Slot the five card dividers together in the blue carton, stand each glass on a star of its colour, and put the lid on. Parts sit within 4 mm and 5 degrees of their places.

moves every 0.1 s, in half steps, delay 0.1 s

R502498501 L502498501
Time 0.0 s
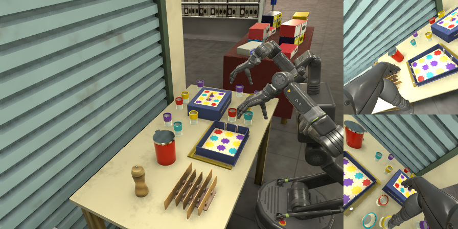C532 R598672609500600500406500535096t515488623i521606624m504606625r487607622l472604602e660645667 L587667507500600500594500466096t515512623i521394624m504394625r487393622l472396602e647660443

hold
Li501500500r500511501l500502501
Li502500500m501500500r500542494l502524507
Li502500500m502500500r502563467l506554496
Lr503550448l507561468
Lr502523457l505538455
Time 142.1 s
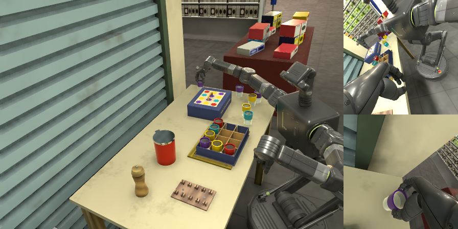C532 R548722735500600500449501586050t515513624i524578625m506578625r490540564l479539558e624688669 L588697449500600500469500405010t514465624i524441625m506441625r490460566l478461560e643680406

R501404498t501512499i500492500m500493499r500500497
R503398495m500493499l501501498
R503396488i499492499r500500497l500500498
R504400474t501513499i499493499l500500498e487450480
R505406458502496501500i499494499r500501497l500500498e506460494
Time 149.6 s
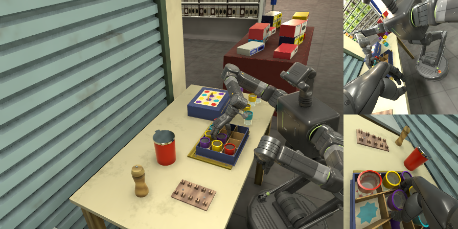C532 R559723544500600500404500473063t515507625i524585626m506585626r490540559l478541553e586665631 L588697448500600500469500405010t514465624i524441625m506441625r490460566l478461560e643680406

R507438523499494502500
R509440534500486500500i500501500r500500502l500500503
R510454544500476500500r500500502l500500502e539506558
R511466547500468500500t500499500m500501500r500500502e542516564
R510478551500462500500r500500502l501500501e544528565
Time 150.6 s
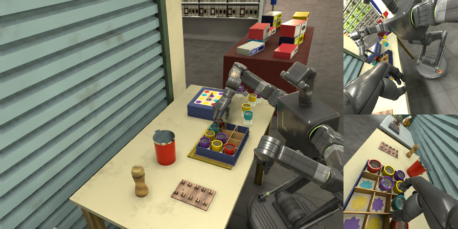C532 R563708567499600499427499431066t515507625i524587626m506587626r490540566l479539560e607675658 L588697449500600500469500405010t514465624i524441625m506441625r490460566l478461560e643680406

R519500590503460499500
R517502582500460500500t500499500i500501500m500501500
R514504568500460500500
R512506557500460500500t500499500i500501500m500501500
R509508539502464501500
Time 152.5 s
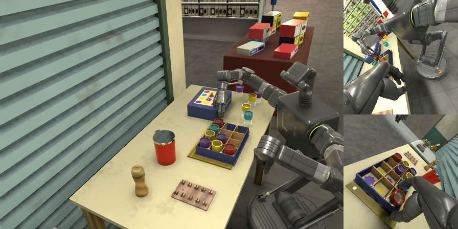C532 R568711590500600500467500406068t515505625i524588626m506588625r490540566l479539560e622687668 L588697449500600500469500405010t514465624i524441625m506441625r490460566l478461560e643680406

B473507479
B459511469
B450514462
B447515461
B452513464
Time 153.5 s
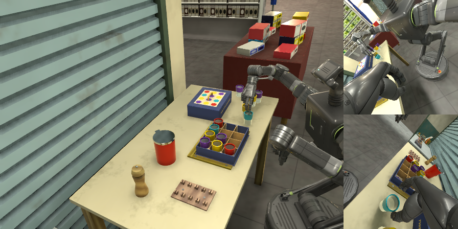C532 R612711602500600500451500413068t515505625i524588626m506588625r490540566l479539560e678687670 L607697460500600500453500412010t514465624i524441625m506441625r490460566l478461560e654680409

hold
hold
hold
hold
hold
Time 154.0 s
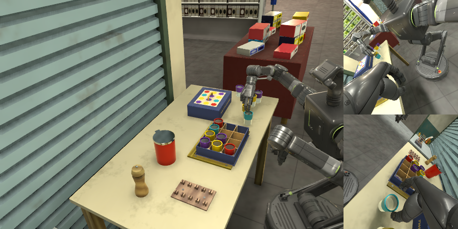C532 R612711602500600500451500413068t515505625i524588626m506588625r490540566l479539560e678687670 L607697460500600500453500412010t514465624i524441625m506441625r490460566l478461560e654680409

R500522500
R502542501
R502554501
R502548501t500502500i500498500m500497500
R502540501t500504500i500496500m500495500
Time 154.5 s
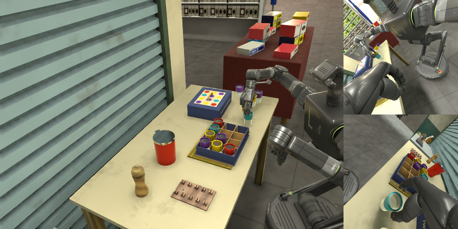C532 R611720602500600500451500413068t515506625i524588626m506588625r490540566l479539560e680690670 L607697460500600500453500412010t514465624i524440625m506441625r490460566l478461560e654680409

R502532501t500504500m500495500
R502520501t500504500i500496500m500495500
R503508499t500504500i500496500m500495500
R501502498t500504500i500496500m500495500
Rt500504500i500495500m500495500
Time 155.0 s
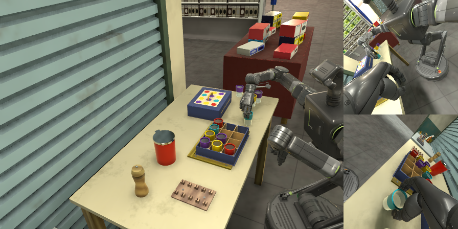C532 R611725602500600500451500413055t515511625i524582626m506580626r490540566l479539560e681691671 L607697460500600500453500412010t514465624i524440625m506441625r490460566l478461560e654680409

Rt500499500i500495500m500495500
Ri500495500m500500499
Rt500502500i500499500m500499500
R503482499498502499500t500509499i500499499m500498499r500500499l500500499
R501456498t501514499i500497499m500494499r500500497l500500497
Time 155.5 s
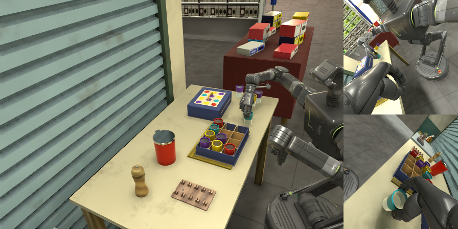C532 R611725602500600500451500413052t515511625i524578626m506578625r490540566l479539560e681691671 L607697460500600500453500412010t514465624i524441625m506441625r490460566l478461560e654680409

R496430488i499495500l501500497
R488416474t501512499i499493500m500492499r500500497
R478420456500508500500r500500497l501501498
R467432437500522500500l500500498e438448475
R457452421500534500500t500513499m500493498r500500497l500500498
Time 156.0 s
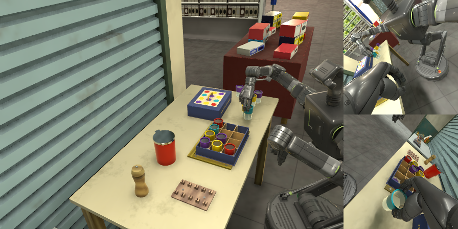C532 R608709596500600500448500415050t516513624i524578626m506577626r490540561l479540556e674686669 L607697460500600500453500412010t514465624i524441625m506441625r490460566l478461560e654680409

R450470407500540500500r500501497l500500498
R446484398500538500500
R445492395499536502500r500501498l500501498
R445496395499536502500
R443498396499536502500e416442412
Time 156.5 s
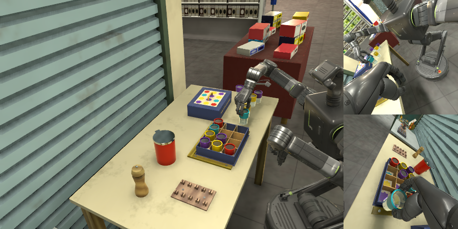C532 R594704571501600500422500437050t515513625i524578626m506577625r490541558l478541553e649670654 L607697460500600500453500412010t514465624i524440625m506441625r490460566l478461560e654680409

R443498396499534502500r500501499l500501498e421444403
R444498397499532502500e427452398
R446500398500530500500e431462391
R445502399500530500500r499501499e437468385
R453508414501530503500e450478395
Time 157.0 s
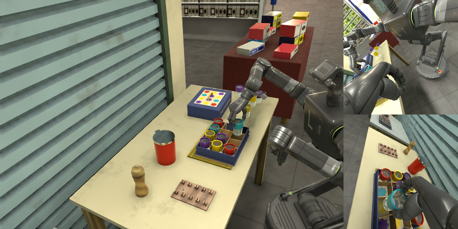C532 R581704547501600500409501458050t515513625i524578626m506577625r490542557l478541551e635660634 L607697459500600500453500412010t514465624i524440625m506441625r490460566l478461560e654680409

R467514437499528502500e467484418
R482514465499520502500e480496450
Re492498479
R500500500
hold
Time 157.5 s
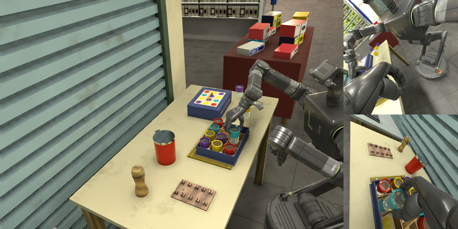C532 R574707536501600500404500473050t515513625i524578626m506577625r489542556l478542551e627657617 L607697459500600500453500412010t514465624i524441625m506441625r490460566l478461560e654680409

hold
hold
hold
R502496504
R501496506
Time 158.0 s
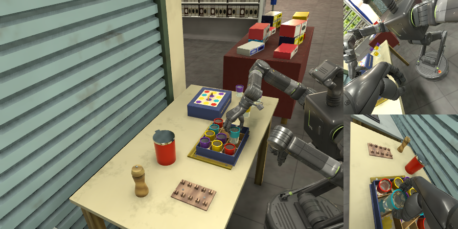C532 R574707536500600500404500473050t515513625i524578626m506577625r489542556l478542551e627657617 L607697459500600500453500412010t514465624i524440625m506441625r490460566l478461560e654680409

R501496506500502500500
hold
hold
R504518500499498502500
R504538500
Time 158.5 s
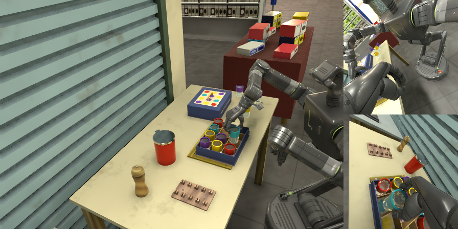C532 R574707536500600500403500474050t515513625i524578626m506577625r489542556l478542551e627657617 L607697459500600500453500412010t514465624i524441625m506441625r490460566l478461560e654680409

R503556502
R501556503
R502550501499500502500
R502540501e494512501
R502526501e495508497
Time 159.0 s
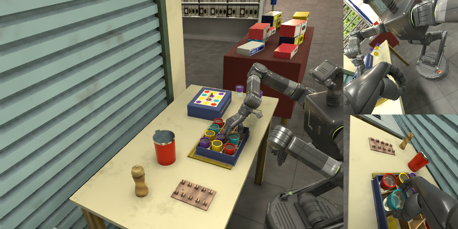C532 R574721536499600499404499473050t515513625i524578626m506577625r489542556l478542551e624663618 L607697459500600500453500412010t514465624i524441625m506441625r490460566l478461560e654680409

R503516502
R503506502
hold
hold
R502496501t499513498i500494499r500501500
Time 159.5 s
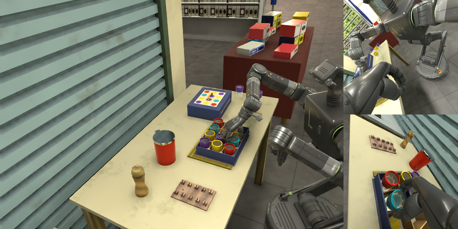C532 R574723536499600499404499473050t515513625i524578626m506577625r489542556l478542551e624664618 L607697459500600500453500412010t514465624i524440625m506441625r490460566l478461560e654680408

hold
R502498501t500507499i500497499m500497499
R502500501t501500500i499500500m500499500r500499500
Rt501499500i499501500m500501500
Rt501499500i500502500m500502500
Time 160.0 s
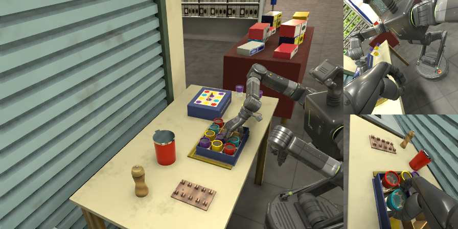C532 R574724536499600499404499473052t515511624i523579626m506577626r490542556l478542551e624664618 L607697459500600500453500412010t514465624i524440625m506441625r490460566l478461560e654680408

Rt500498500i500503500m500502500
Rt500497500i500503500m500503500
Rt500496500i500506500m500507500r500499503l500499503
Rt500498500m500506500r500499504
R505486508i500503500r500497505l501498506
R507462516t500501500r500499506l501499503
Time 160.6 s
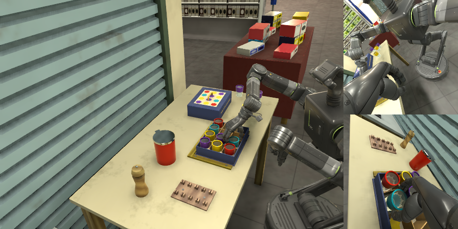C532 R574723536499600499404499473063t515507624i524586626m506585626r490540560l478540554e624664618 L607697459500600500453500412010t514465624i524441625m506441625r490460566l478461560e654680409

R512446538498502499500
R521450572r500501503l500500502e537486561 L503496502
R529470601501502498500r500500502l500500503e550494583
R532486615501502498500l500500502e558506595
R533494617500504500500t500499500m500501500r500500501l501500502e563518596
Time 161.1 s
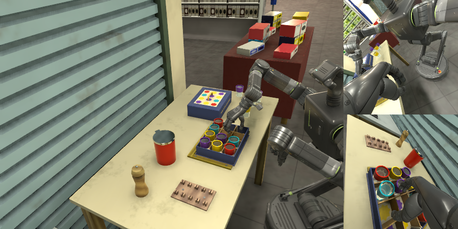C532 R578714551500600499403499474062t515508624i524586626m506585626r490540565l478539558e631661629 L607697459500600500453500412010t514465624i524441625m506441625r490460566l478461560e654680408

R534498618e570526596
R536498617i500501500e576530590
R536500617501502498500
R533498617
R533498617501504498500
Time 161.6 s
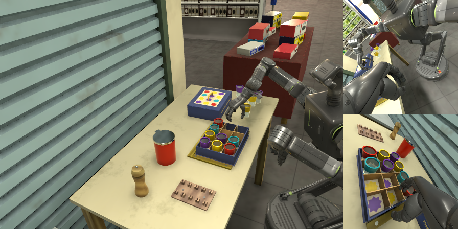C532 R586714579500600499403499476064t515508624i524586626m506586626r490540566l479539559e649667652 L607697459500600500453500412010t514465624i524441625m506441625r490460566l478461560e654680408

R533498617t500499500m500501500
R534500616
R534498618502502501500
R536498617502504501500
R534498616501504498500
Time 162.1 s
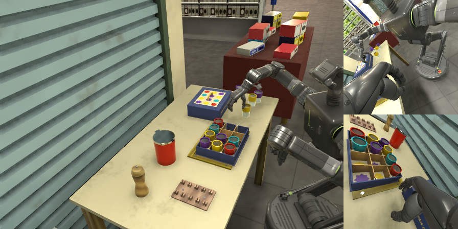C532 R594714608499600499402499478065t515507624i524586626m506587625r490540566l479539559e671681667 L607697460500600500453500412010t514465624i524441625m506441625r490460566l478461560e654680408

R532498615501504498500
R533498617t500499500i500501500
R534498616
R534498616500502500500i500501500m500501500
R534498616501504498500e550542499
